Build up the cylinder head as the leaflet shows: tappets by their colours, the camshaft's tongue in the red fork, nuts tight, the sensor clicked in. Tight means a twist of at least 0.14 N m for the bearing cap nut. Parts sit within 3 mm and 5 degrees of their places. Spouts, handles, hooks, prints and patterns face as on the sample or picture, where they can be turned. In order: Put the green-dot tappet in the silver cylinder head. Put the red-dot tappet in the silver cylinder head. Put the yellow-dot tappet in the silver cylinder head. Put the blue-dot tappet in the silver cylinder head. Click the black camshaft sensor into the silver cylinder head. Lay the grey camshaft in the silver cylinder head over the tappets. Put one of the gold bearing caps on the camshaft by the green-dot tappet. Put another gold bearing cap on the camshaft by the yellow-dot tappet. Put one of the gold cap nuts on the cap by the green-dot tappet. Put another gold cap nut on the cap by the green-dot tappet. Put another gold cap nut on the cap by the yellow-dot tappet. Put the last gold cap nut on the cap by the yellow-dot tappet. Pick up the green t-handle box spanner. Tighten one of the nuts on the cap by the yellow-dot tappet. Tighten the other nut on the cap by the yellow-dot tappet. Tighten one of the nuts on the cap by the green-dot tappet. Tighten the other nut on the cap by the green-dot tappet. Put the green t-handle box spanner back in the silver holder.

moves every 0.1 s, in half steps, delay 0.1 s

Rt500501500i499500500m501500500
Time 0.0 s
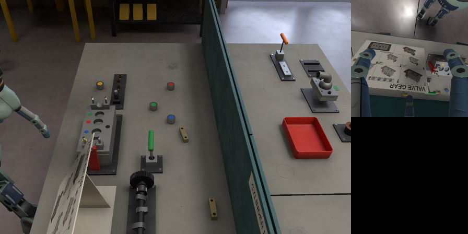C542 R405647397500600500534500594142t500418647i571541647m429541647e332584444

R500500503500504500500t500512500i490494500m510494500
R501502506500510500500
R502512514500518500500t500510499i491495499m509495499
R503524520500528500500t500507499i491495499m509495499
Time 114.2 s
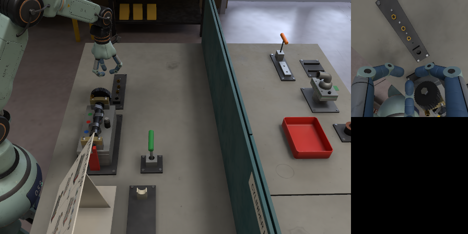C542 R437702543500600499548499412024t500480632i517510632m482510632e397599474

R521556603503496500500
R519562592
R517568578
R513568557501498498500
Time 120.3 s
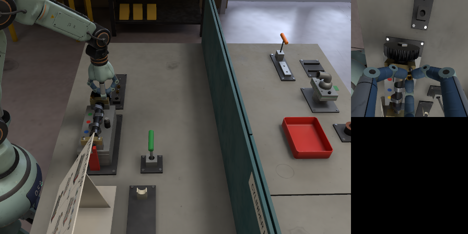C542 R440700502500600500594500466010t500487632i511507632m489506632e390588451

Rt500502499i497497497m503498498
hold
hold
R503504502
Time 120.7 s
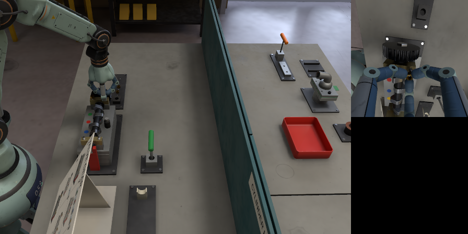C542 R440701502500600500594500466010t500487632i511506631m489506632e390589452

R505508504
R503510502
R502508501
R500506500
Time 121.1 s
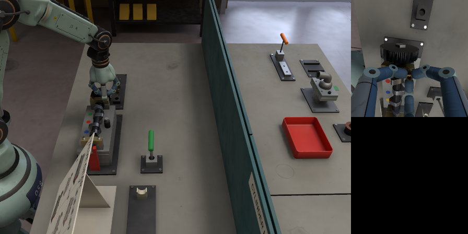C542 R441702503500600500594500466010t500487632i511506631m488506632e392589453

R500504500
Ri498498499m504499498
hold
hold
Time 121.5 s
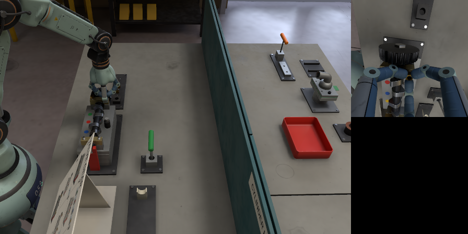C542 R441703503500600500594500466010t500487632i511506631m488506632e392589453

Rt500501499i499499499m502499499
Rt500499500i500500499m500499500
Rt500498500i502501500m498501500
Rt500496500i504502500m496502500
Rt500495500i504502500m496503500
R500502500i503502500m497502500
Ri502502500m498502500
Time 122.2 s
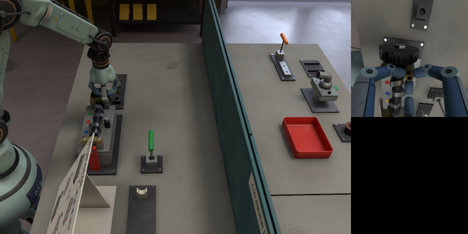C542 R441703503500600500594500466019t500482632i515508631m484508632e392589453

Ri502502501
R500492500
R500478500t500499501
R499464504
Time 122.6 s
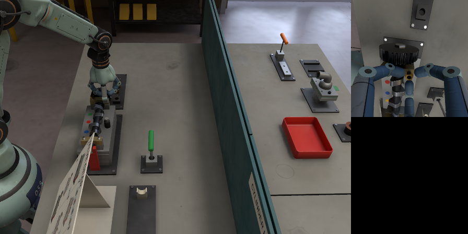C542 R441702503500600500594500466023t500481632i517510632m483509632e392589453

R500456513500504500500
R502464531500512500500
R503480552500520500500
R505502574500526500500
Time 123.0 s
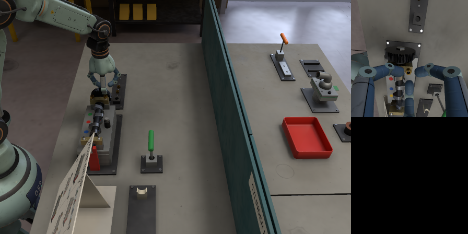C542 R441694508500600500592500460023t500480633i517510632m483509632e390588452

R505524586500532500500
R506544592502534501500
R505556594503534500500
R504564588501532498500
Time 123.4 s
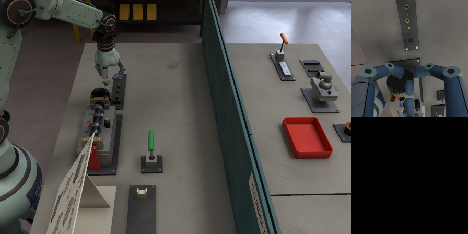C542 R442700526500600500580500440024t500480633i517510632m483509632e396594464

R504570585501532498500
R505572581503530500500
R505570571503526500500
R503566552503520500500
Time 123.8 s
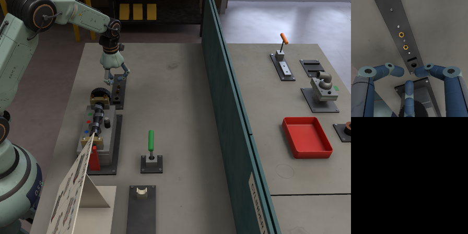C542 R443715545500600500564500423024t500480633i517510632m483509632e403606480

R503558537501514498500
R500546523501508498500
R500536510
R500524500
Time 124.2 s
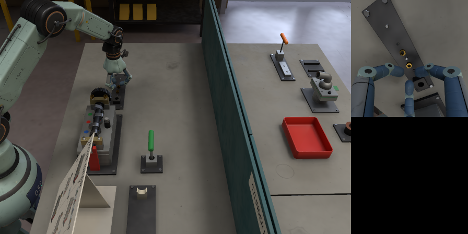C542 R443727552500600500556500417024t500480633i517510632m483509632e406615490

hold
hold
hold
R500510500499506502500
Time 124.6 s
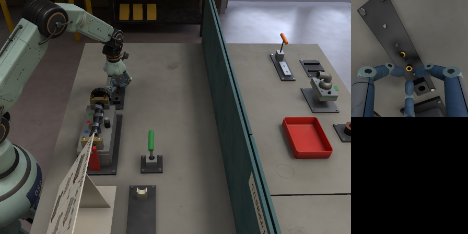C542 R443729552501600500556500417024t500480633i517510632m483509632e407617490

R498520499499510502500
R498526499500510500500
R500526497500506500500
R500522500
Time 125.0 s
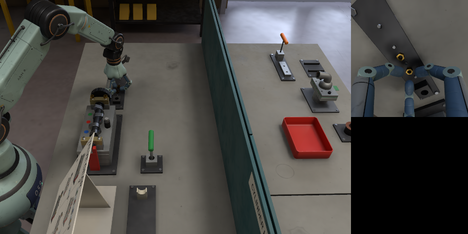C542 R443733552500600500551500414024t500480633i517510632m483509632e408618492

R500518500
R500510500
hold
hold
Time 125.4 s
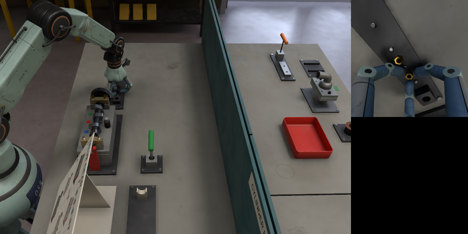C542 R443736551500600500551500414024t500480633i517510632m483509632e409620493

hold
hold
R500502500
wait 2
Rt500505500i496498501m504498501
R500500500500502500500
Rt500505500i496498500m504498500
Rt500504500i495497500m505498500
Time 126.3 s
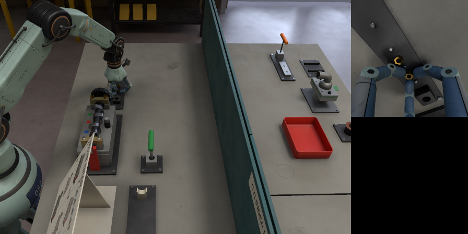C542 R443736551500600500550500413016t500484633i514508633m486508633e409620493

R500502500t500504500m505498500
Rt500504500i496497500m505498500
Rt500500499i498499498m502499498
Rt500502497i495497496m504498496
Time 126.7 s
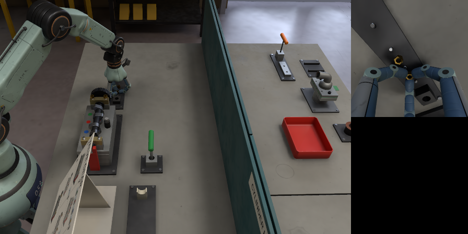C542 R443736551500600500550500413010t500487633i511507633m489506634e409620493

hold
Ri496498497
Rt500502499
hold
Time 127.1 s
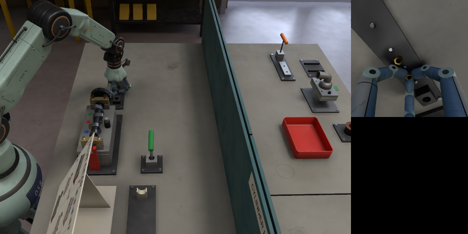C542 R443737551500600500550500413009t500487632i511506632m489506632e409620493

hold
R500484500
R500468500
R499452494
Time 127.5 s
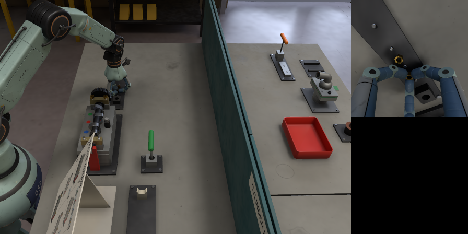C542 R443734552500600500550500413009t500487632i511506632m489506632e409620492

R501442486
R503426470
R503416450
R504412428
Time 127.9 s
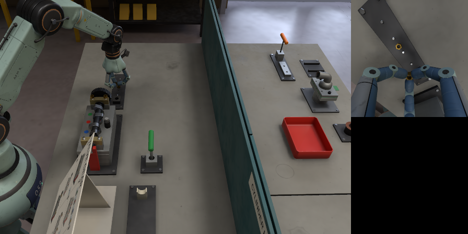C542 R443720547500600500550500414009t500487632i511506632m489506632e406612486

R503416412
R505424399
R506436392
R502448387
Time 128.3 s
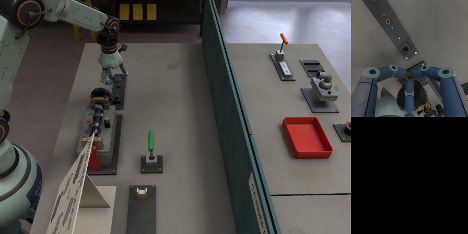C542 R444703527500600501550501413009t500487632i511506632m489506632e400598469

R497460383
R494474378
R488486376
R480498376
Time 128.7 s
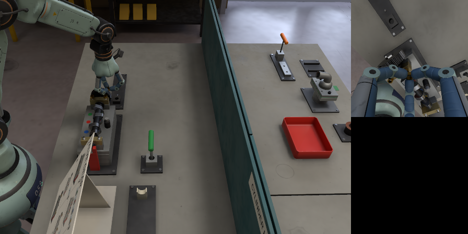C542 R443695501500600501550501414009t500487632i511506632m489506632e391589451

R475506376
R469510377
R467512381
R466514388
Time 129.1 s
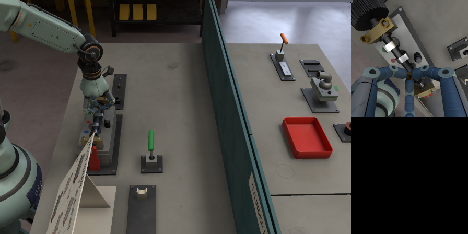C542 R438696474500600501550501414009t500487632i511506632m489506632e379584438

R469514397
R473512415m503498498
R481512436
R489512462
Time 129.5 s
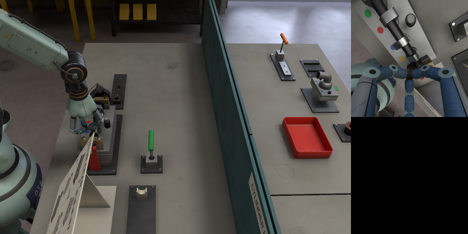C542 R431699453500600501550501414009t500487632i511506632m489506632e367582433

R494512481
R499510492
R500504497
R500500500
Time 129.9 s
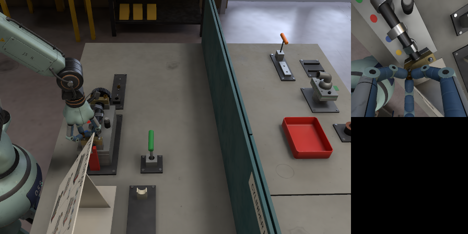C542 R430701449500600500550500414009t500487632i511506632m489506632e366582433

Ri497497498
hold
R502504501
R502510501
R500510500
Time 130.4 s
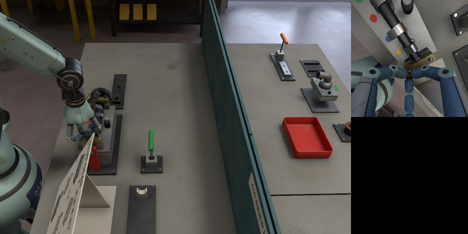C542 R430701449500600500550500414009t500487632i511506632m489506632e367582433

R500506500
R500506500
R500506500
hold
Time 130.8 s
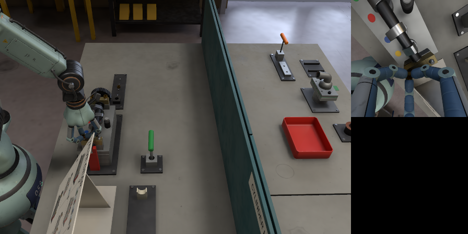C542 R430703450500600500550500413009t500487632i511506632m489506632e368582434

hold
Ri498498499m502499499
Rt500501500i499499500m501499500
Rt500499500i501501500m499501500
Rt500496500i503502500m497502500
Rt500494500i505503500m496503500
Rt500494500i506503500m495503500
Rt500497500i504502500
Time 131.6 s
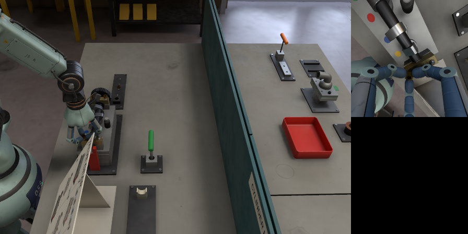C542 R430704450500600500550500413016t500483632i514507632m486507632e369582434

hold
R500498500
R500486500i500501500
R502472504
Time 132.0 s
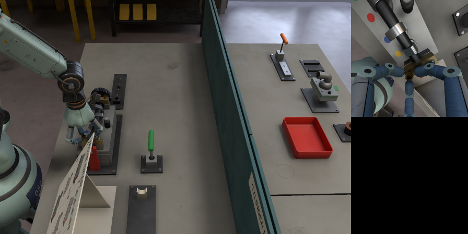C542 R430703450500600500550500413024t500480632i517509632m483510632e368582434

R503466520
R504468538
R507474560
R510478580
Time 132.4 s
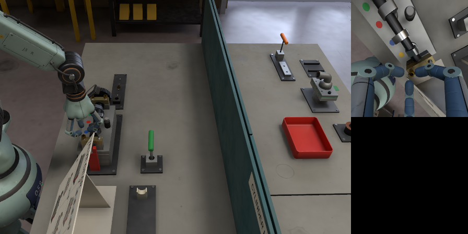C542 R431697454500600500550500414024t500480632i517510632m483510632e365582432

R512484598
R514490612
R514498618
R514502622
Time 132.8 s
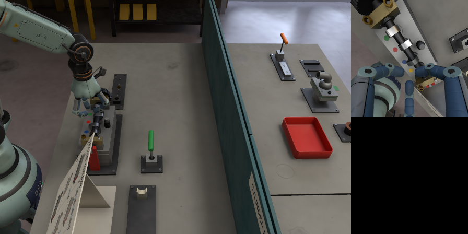C542 R433693474500600499550499414024t500480632i517510632m483510632e373583435

R513506620
R513510620
R515516621
R514520618
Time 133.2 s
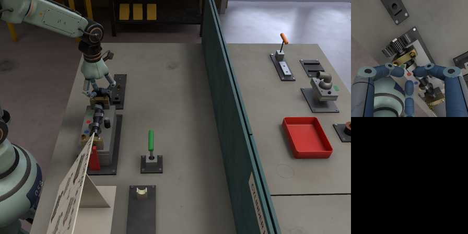C542 R436694501500600499550499413024t500480632i517510632m483510632e385586447

R514524618
R514530618
R514538618
R514544615
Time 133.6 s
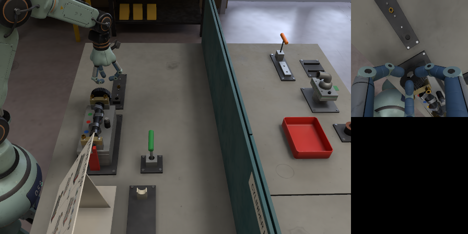C542 R439698526500600499550499413024t500480632i517510632m483510632e395594465

R515552611
R514562602
R511572586
R509580569
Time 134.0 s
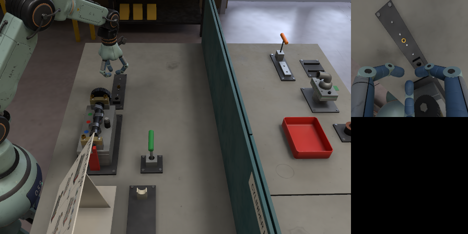C542 R441709550499600499550499413024t500480632i517510632m483510632e402608484

R508574543
R504562521
R502548507
R502534501
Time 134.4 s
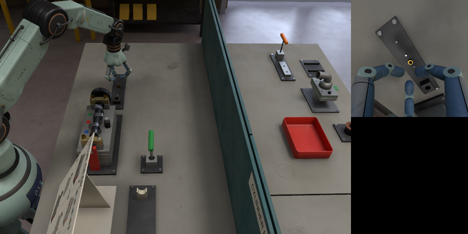C542 R442724561500600499550500413024t500480632i517510632m483510632e406620495

R501518498
hold
hold
hold
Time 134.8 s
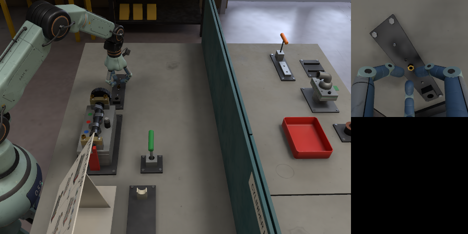C542 R442729561500600500550500413024t500480632i517510632m483510632e407622496

R503510500
R501522498
R501526498
R501526498
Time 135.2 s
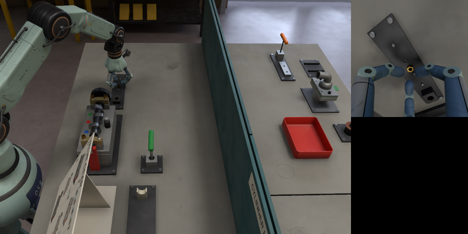C542 R443731561500600500550500413024t500480632i517510632m483510632e407623496

R501522498
R500516500
R498510499501500498500
R498504499
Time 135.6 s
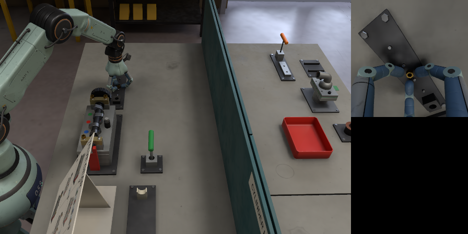C542 R443736561500600500550500413024t500480632i517510632m483510632e408625498

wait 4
R500502500
hold
hold
Rt500505501i496498501m504498501
hold
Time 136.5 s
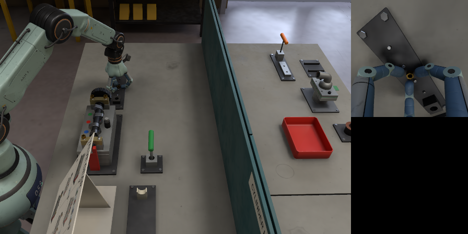C542 R443736561500600500550500413023t500480632i517510632m483510632e408625498

R500502500i496497500m504498500
Rt500504500i496497500m505498500
Rt500504500i496497500m505498500
Rt500504500i496497500m504498500
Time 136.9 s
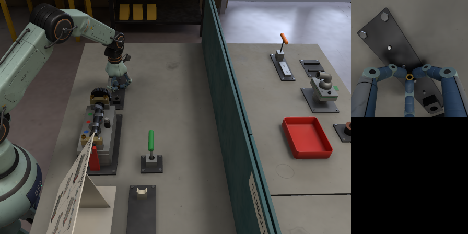C542 R443736561500600500550500413012t500487633i512507633m488507633e408625498

Rt500500499i499499499m501499499
Rt500501498i496498497m503498497
Rt500502497i495498496m504497496
Ri496498497m504498497
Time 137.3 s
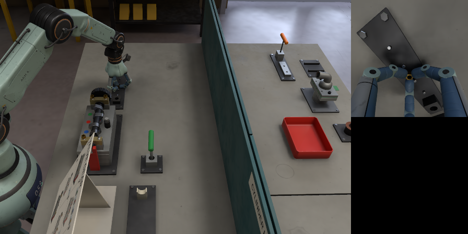C542 R443736561500600500550500413010t500487632i511506632m489506632e408625498

hold
R500500500t500502499
hold
R500498500
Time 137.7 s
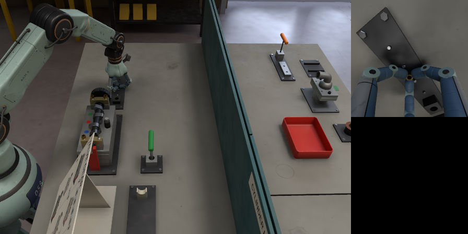C542 R443737561500600500550500413009t500487632i511506632m489506632e408625498

R500484500
R501470498
R506458489
R512450474
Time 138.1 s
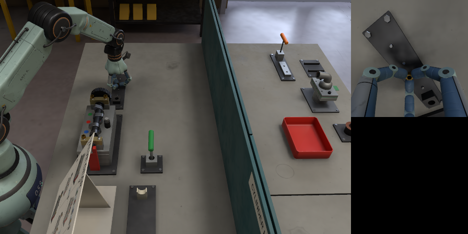C542 R443732560500600500550500414009t500487632i511506632m489506632e408623497

R519442452
R524438428
R528436409
R525440396499500502500
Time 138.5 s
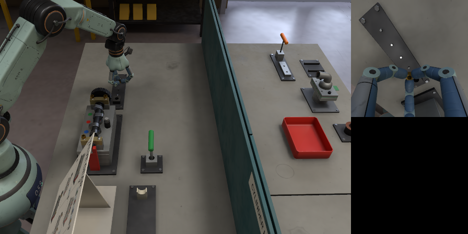C542 R447719548501600501550500414009t500487632i511506632m489506632e407614487

R520448390
R515452386
R508456382
R502462380
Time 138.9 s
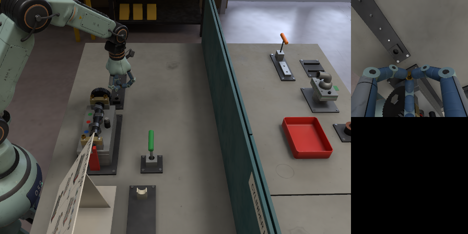C542 R452708523500600501550501413009t500487632i511506632m489506632e404601470

R498466379
R495468376
R489474377
R486476375
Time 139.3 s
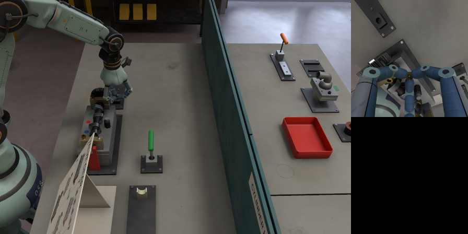C542 R451701497500600501550501413009t500487632i511506632m489506632e396591453

R482480377
R479484377
R477490380
R476496388
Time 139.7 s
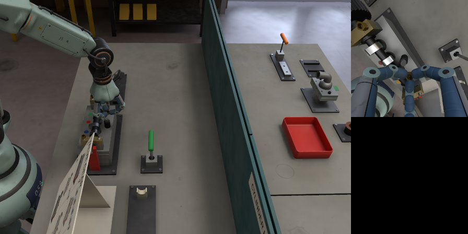C542 R447697470500600501550501413009t500487632i511506632m489506632e384585440

R479504407
R483512430
R489520457
R496522479
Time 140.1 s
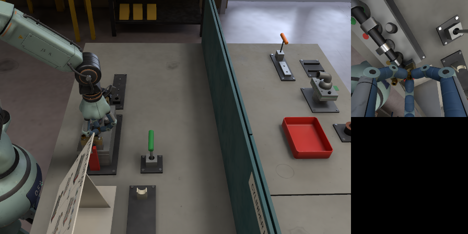C542 R443698452500600501550501413009t500487632i511506632m489506632e376583435

R499516492
hold
hold
hold
R503506500i497498498m503497498
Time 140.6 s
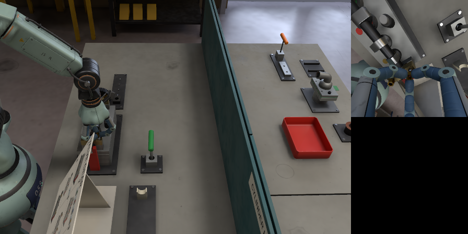C542 R442701450500600500550500414009t500487632i511506632m489506632e377583436

R503510500
R503510500
R502508501
R500506500
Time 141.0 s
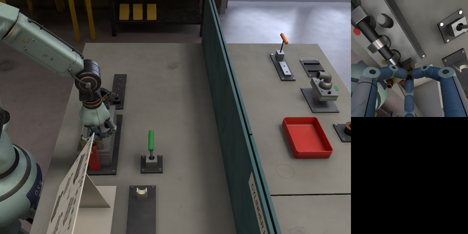C542 R443703450500600500550500413009t500487632i511506632m489506632e378584436

R500504500
R500502500
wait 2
Rt500501499i498499499m502499499
Rt500500501i499500500m501500500
Rt500498500i502501500m498501500
Rt500496500i504502500m496502500
Rt500494500i506503500m494503500
